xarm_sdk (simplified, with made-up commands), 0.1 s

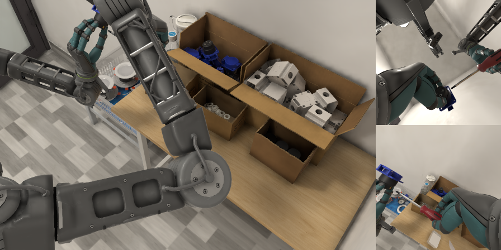R 508 -79 1031, -10 14 -98, 99 5 -10, 18, tips 16 31 123, 21 64 125, 4 63 124, -12 62 121. L 504 91 1023, 74 -5 67, 68 1 -74, 27, tips 17 -24 124, 23 -67 126, 6 -67 125, -11 -44 56. Base. Camera 91 -573 1579, 46 39 -80, 65 -76 0
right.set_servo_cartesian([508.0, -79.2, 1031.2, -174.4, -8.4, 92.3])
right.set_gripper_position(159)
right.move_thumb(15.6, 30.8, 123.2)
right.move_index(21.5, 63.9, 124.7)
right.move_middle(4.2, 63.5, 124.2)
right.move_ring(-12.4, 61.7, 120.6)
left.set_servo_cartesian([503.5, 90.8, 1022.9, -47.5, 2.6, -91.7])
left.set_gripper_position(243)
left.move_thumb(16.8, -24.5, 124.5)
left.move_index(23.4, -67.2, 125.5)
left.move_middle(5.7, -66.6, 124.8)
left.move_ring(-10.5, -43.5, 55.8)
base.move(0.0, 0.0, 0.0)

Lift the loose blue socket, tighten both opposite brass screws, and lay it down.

right.set_servo_cartesian([508.1, -79.3, 1030.4, -189.0, -7.3, 94.6])
right.set_gripper_position(28)
right.move_thumb(17.7, 61.2, 110.2)
right.move_index(20.4, 44.9, 117.7)
right.move_middle(4.5, 55.6, 120.5)
right.move_ring(-12.2, 57.6, 119.3)
left.set_servo_cartesian([502.8, 91.1, 1024.8, -60.3, 2.6, -92.5])
left.set_gripper_position(108)
left.move_thumb(18.6, -43.7, 119.4)
left.move_index(22.8, -57.4, 122.3)
left.move_middle(5.7, -59.8, 122.5)
left.move_ring(-10.5, -43.6, 55.9)
base.move(-0.1, 0.0, 0.0)
